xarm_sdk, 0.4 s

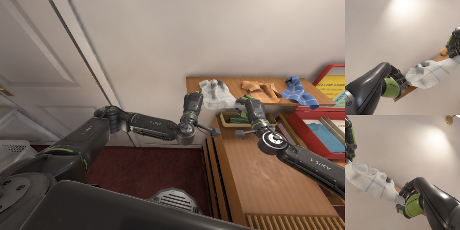R 554 -219 1026, 77 21 -61, 61 6 79, 24, tips 15 28 125, 21 66 126, 4 67 126, -13 65 122, -27 67 109. L 524 -26 1045, 78 -14 -61, -62 -1 -78, 0, tips 16 -44 123, 21 -56 125, 3 -56 125, -12 -51 122, -27 -54 109. Base. Head 12 50. Camera 98 14 1429, 63 13 -77, 21 -98 0
right.set_servo_cartesian([554.2, -218.6, 1026.2, 127.5, -4.6, 102.0])
right.set_gripper_position(211)
right.move_thumb(15.3, 28.0, 124.5)
right.move_index(21.1, 66.5, 125.6)
right.move_middle(3.7, 67.2, 125.8)
right.move_ring(-12.9, 64.9, 121.9)
right.move_little(-27.2, 67.1, 109.3)
left.set_servo_cartesian([524.3, -26.1, 1044.8, -128.1, -5.1, -95.9])
left.set_gripper_position(0)
left.move_thumb(15.9, -43.6, 122.7)
left.move_index(21.4, -55.8, 125.1)
left.move_middle(3.4, -56.3, 124.6)
left.move_ring(-12.4, -51.2, 121.8)
left.move_little(-27.2, -53.8, 109.4)
base.move(0.0, 0.0, 0.0)
head.move(11.9, 50.0)

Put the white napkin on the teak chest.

right.set_servo_cartesian([552.5, -218.6, 1025.2, 125.9, -4.7, 102.1])
right.set_gripper_position(198)
right.move_thumb(15.2, 28.1, 124.5)
right.move_index(21.1, 66.7, 125.5)
right.move_middle(4.7, 64.3, 124.9)
right.move_ring(-12.9, 66.2, 121.7)
right.move_little(-27.2, 67.9, 109.3)
left.set_servo_cartesian([524.3, -26.2, 1044.8, -128.1, -5.1, -95.9])
left.move_thumb(17.5, -57.3, 116.9)
left.move_index(20.2, -46.3, 121.5)
left.move_middle(3.8, -52.0, 122.7)
left.move_ring(-12.5, -51.8, 121.8)
left.move_little(-27.3, -53.7, 109.4)
base.move(-0.1, 0.1, 0.0)
head.move(11.8, 50.0)
